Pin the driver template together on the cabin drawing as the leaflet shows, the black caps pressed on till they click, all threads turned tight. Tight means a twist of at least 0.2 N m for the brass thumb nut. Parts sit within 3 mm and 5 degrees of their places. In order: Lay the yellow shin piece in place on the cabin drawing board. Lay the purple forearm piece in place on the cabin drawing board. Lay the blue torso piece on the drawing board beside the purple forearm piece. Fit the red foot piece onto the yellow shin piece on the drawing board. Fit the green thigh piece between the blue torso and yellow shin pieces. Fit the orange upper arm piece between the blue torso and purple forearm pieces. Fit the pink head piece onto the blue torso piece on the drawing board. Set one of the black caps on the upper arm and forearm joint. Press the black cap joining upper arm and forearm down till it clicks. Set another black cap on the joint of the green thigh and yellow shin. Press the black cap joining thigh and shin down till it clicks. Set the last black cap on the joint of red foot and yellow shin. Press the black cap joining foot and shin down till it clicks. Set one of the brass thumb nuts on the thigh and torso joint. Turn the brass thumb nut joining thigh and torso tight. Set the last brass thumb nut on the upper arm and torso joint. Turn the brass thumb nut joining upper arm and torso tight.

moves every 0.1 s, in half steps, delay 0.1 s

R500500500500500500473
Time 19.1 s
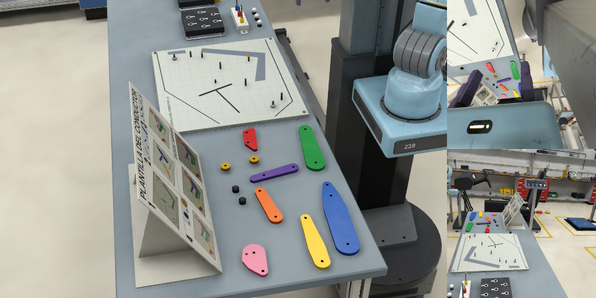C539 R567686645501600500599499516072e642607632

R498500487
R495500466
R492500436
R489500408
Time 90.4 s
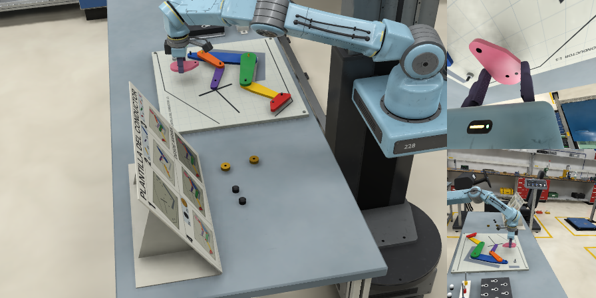C539 R460744652500600499496499400053e526675607

B499500500
B491500500
B477500500
B462500500
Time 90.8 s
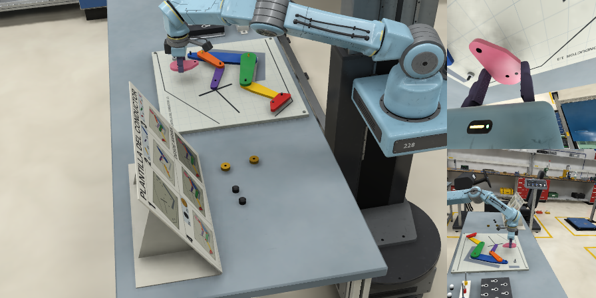C539 R459744654500600500496500400053e525675608

B453500500
B449501500
B453501501
B463500501
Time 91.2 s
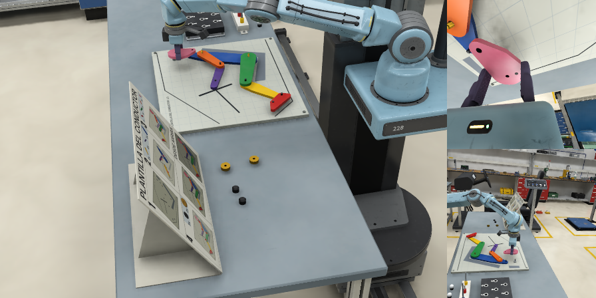C539 R456744675500600499496499400053e522675627

B476500500
hold
hold
hold
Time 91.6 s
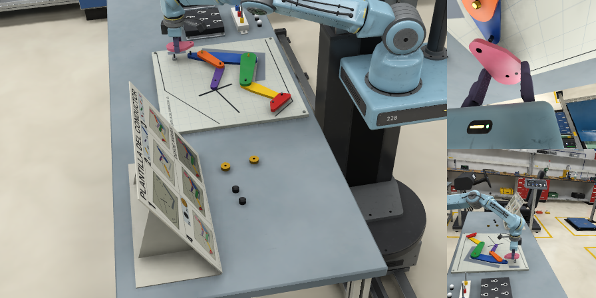C539 R455744683500600499496499400053e520675638

hold
hold
hold
hold
R497504500500500497500
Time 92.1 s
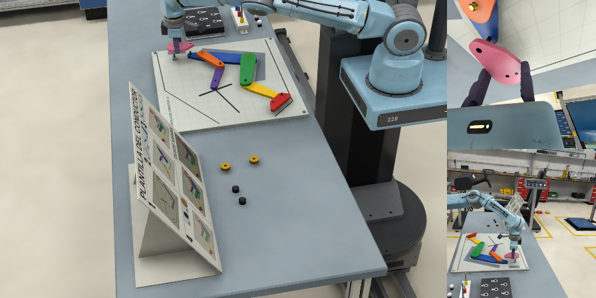C539 R455744683500600499496499400053e521675637

R494508499
R496510501
R498510501500502500500
R500510500
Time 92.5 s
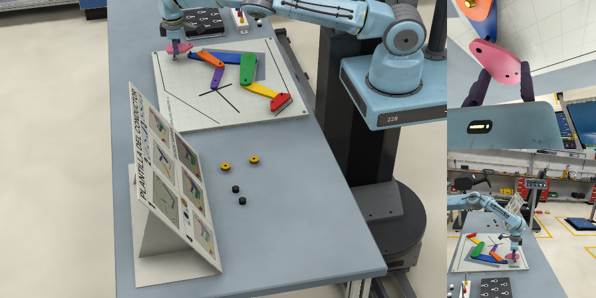C539 R454745683502600500496500400053e520677639

R500510500
R500510500
R500510500
R500510500
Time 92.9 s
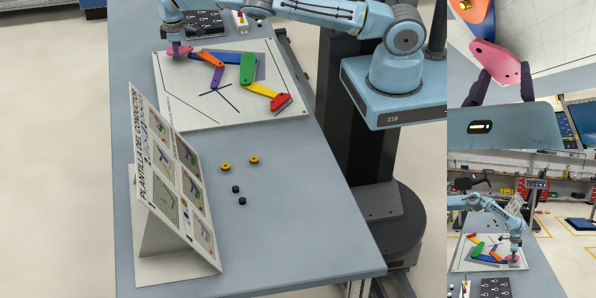C539 R454747683502600500495500400053e520678639

R500510500
R500510500
R500510500
R500510500
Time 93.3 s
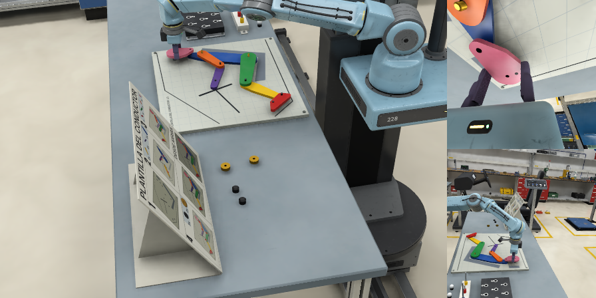C539 R454750683502600500495500400053e520680639

R500512500
R500510500
R500510500
hold
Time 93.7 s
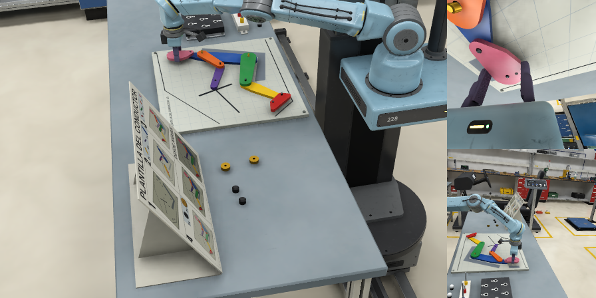C539 R454752683502600500495500400053e519681639

hold
R499502498500500500510
R499502498500500500508
hold
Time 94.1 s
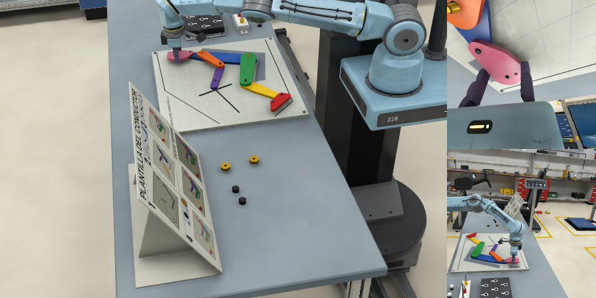C539 R454753683502600500495500400057e519681639

hold
hold
R502496499
R500490497
R500472497
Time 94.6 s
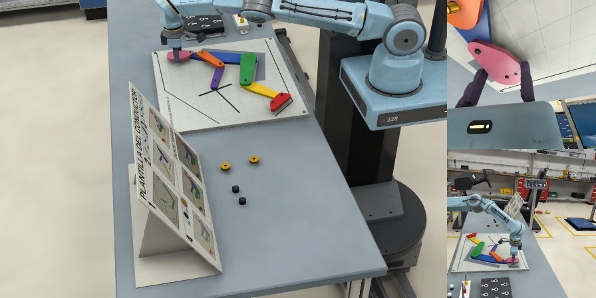C539 R454752683502600500495500400061e519681639

R500458493500498500500
R503458468500488500500
R506468438500478500467
R508480404500468500500
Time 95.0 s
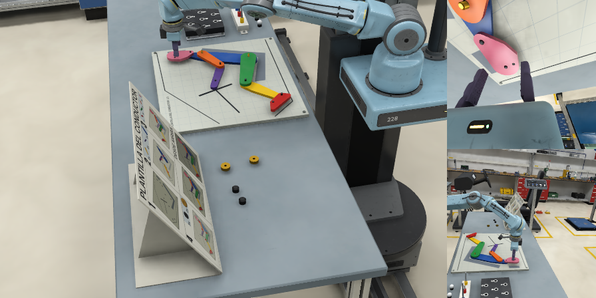C539 R454745680501600500499500400061e520675636

R511490382500460500500e513454410
R512498373500456500500e516464405
R513500370500454500500
R512500373500456500500
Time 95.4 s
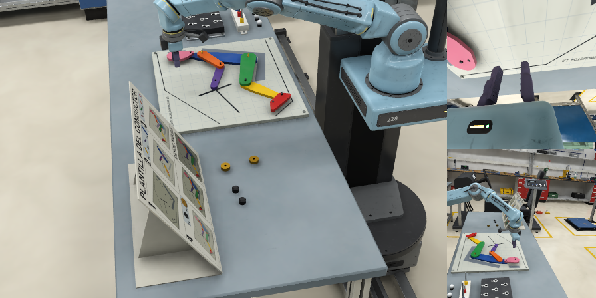C539 R456742656501600500527500404029e523665617

R513500370500456500500
R513500370500456500500
R511500372500456500500
R512500373500456500500e525490436
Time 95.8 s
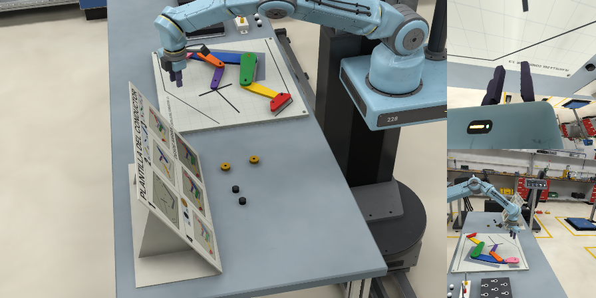C539 R458742631501600500554500416028e529659601

R513500370498456501500e526494438
R513500370498456501500e525498444
R512502376500456500500
R510508390500462500500
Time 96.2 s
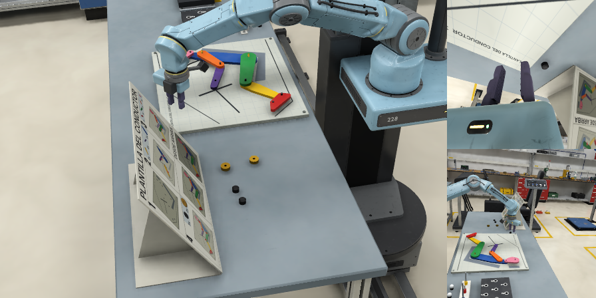C539 R461742603500600500579500439028e535657588

R507518410500470500500
R505524444498480501500
R502526473
R501518492500498500500
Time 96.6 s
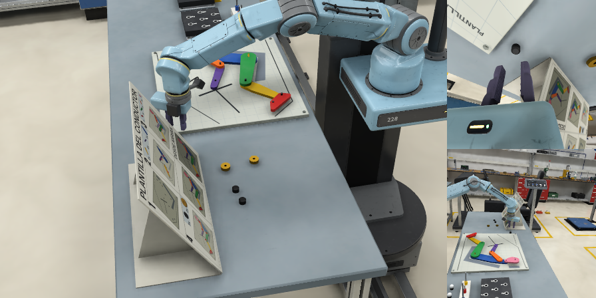C539 R463745581500600500592500462028e537660581

hold
hold
hold
R500506507
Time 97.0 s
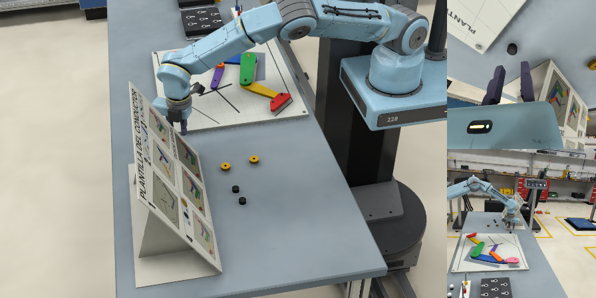C539 R463748579500600500593500464028e537662580

R501514512
R500524513
R500528510
R500530507
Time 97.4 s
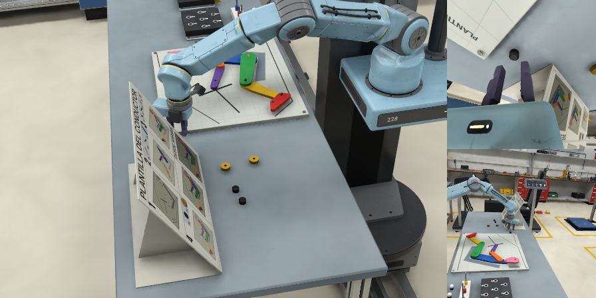C539 R463751581500600500593500464028e536663581

R501528504
R501520502
R500510500
hold
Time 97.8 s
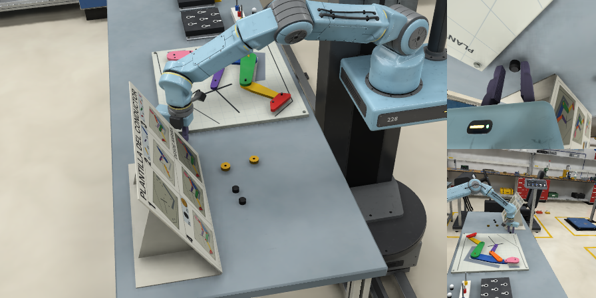C539 R463756582500600500593500464028e535665581

R500502500
R500500500498500501471
hold
R500500500500500500500
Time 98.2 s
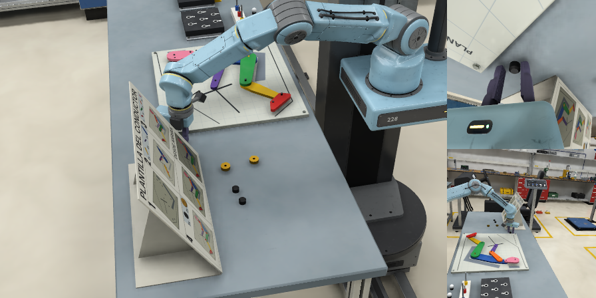C539 R463757582500600500593500464028e535665581

hold
hold
hold
R500480500
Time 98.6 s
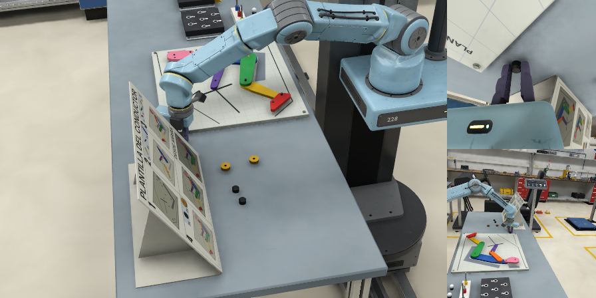C539 R463757582500600500593500464017e535665581

R501460504
R504442519500506500500e514464502
R512440539500516500500
R520450570500530500500
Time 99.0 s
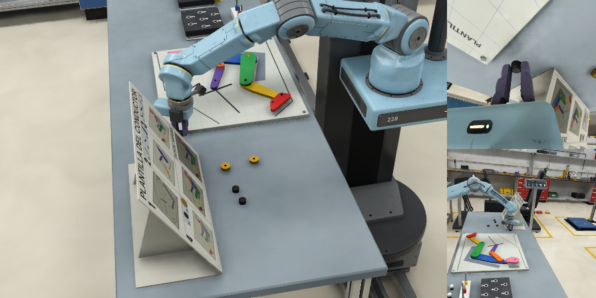C539 R464750584500600500592500462017e537661581

R528472597500540497500
R530488610500546497500
R534496615500550500500
R534500615500548500500e498480531
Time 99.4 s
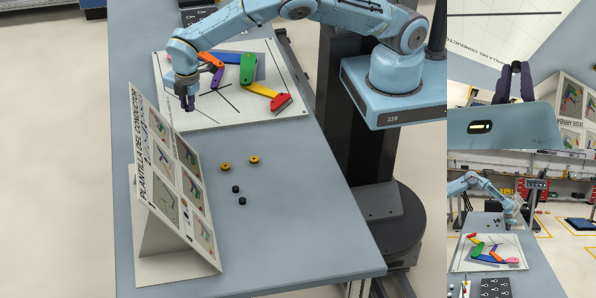C539 R469742602500600500578500438017e539651587

R531502614502548499500
R533502613502548499500
R534500615502548499500
R533500613499548498500
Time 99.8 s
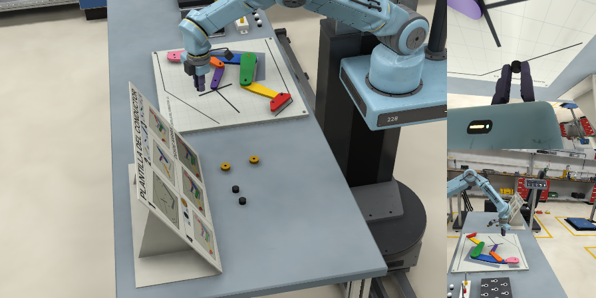C539 R477742627500600500550500414017e538647595

R531500614500548500500
R531500612502546499500e482508543
R532502609502546499500e482512543
R528506597500540500500e484512542
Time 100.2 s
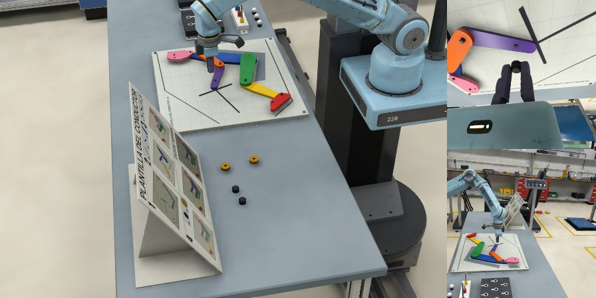C539 R484742652501600500516500401017e535647605

R523508578500534500500
R516512551502522499500
R508514527502512499500
R503510510
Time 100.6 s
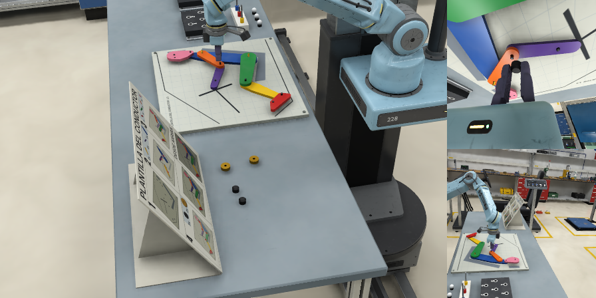C539 R489744668501600500492500400017e531650613

hold
hold
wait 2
R500500500
R502502499
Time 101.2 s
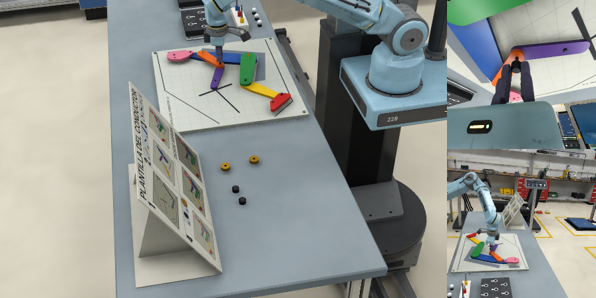C539 R489745670501600501489501401017e531651614

R502506499498500501500
R502508499
R500508500
R500510500
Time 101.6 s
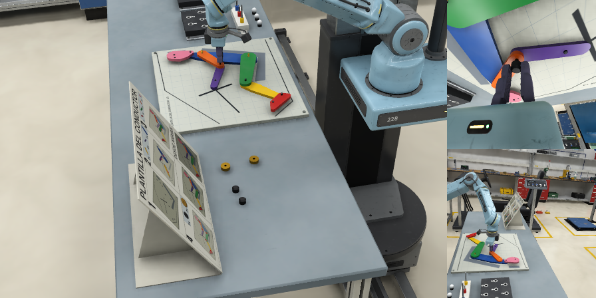C539 R490746670501600500489500401017e531651614

R500510500
R500508500
R500508500
R500506500
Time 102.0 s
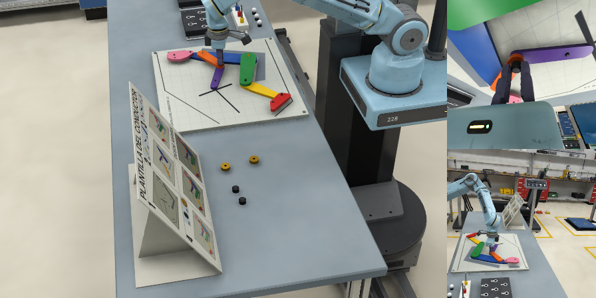C539 R490748670501600500489500401017e530652615

hold
hold
R500502500499500498510
R500502500499500498507
R500500500500500500500
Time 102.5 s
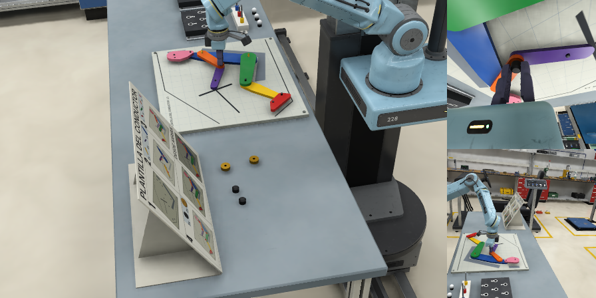C539 R490749670501600500489500401017e530652615

hold
hold
R499496498
R499492496
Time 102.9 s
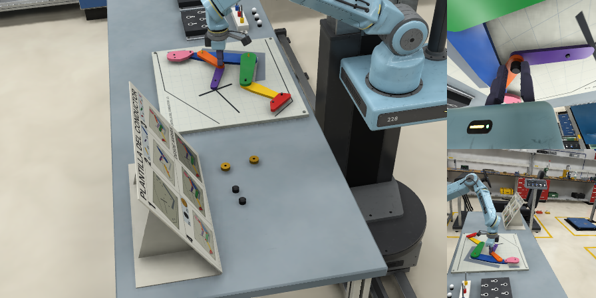C539 R490749670501600500489500401024e530652615

R500484497
R501482502500500500476
R500486510
R499496518
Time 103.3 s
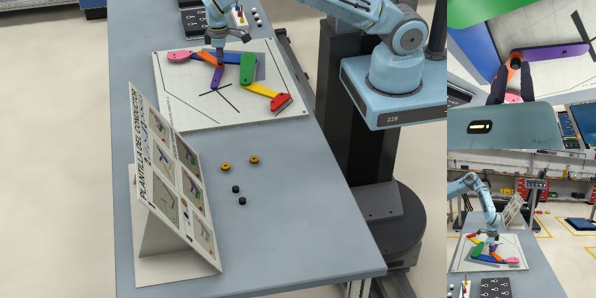C539 R490746670501600500489500401020e531650614

R499502516
R501506504
R500512500
R500516500
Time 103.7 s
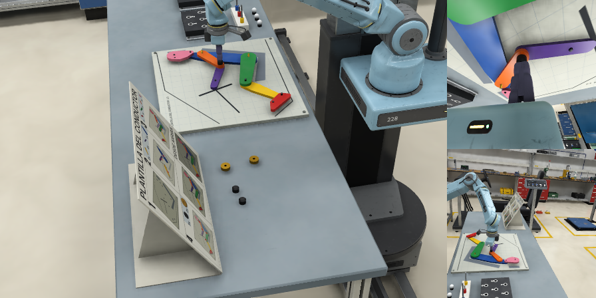C539 R490746672501600500489500401000e530651616

R500518500
R500524500
R500526500
R501528502
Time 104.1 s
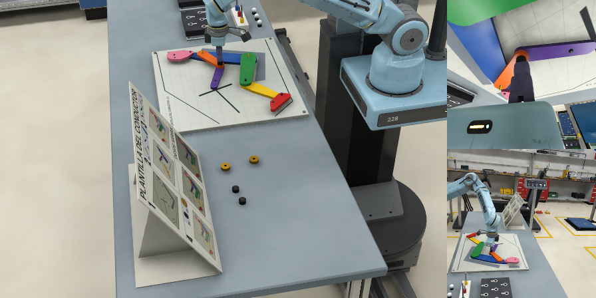C539 R490747672501600500489500401000e530651616

hold
hold
R501508502500500497522
R500490497
R502478476502508499500
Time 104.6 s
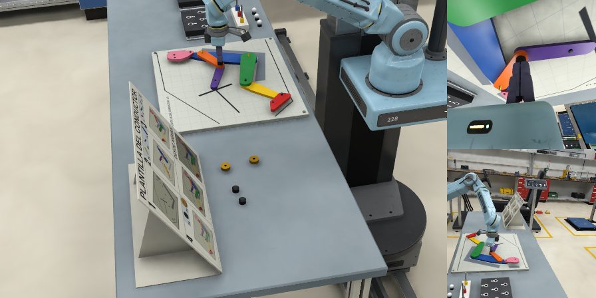C539 R490747672502600499489499401007e530651617

R504470445501516502500
R504482412500522500500e521488422
R504490392500530500500e525498404
R504498382500532500500e530502400
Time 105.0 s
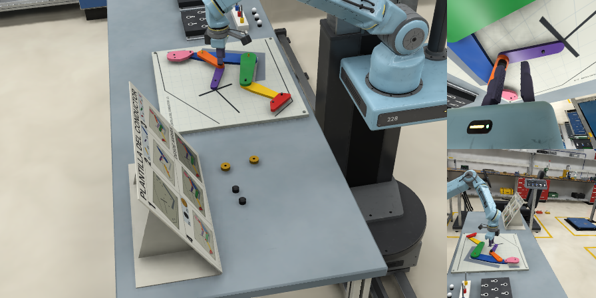C539 R490742658501600500476500403028e534648607

R506500378500534500500e534506402
R505500381500534500500e537510407
R506502378499534498500e541514409
R506502378499534498500e545518411
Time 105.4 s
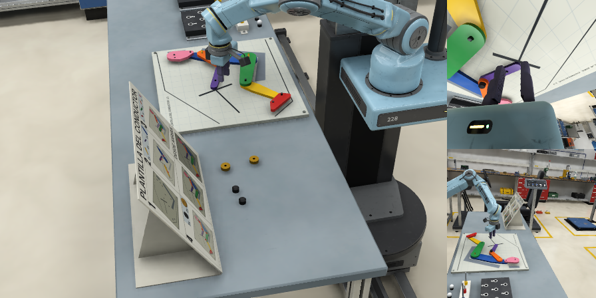C539 R491742635501600500455501411028e541649585

R504502379500532500500e547520417
R505500376500532500500e550522420
R506500378500534500500e551526424
R505500381498534501500e551530429
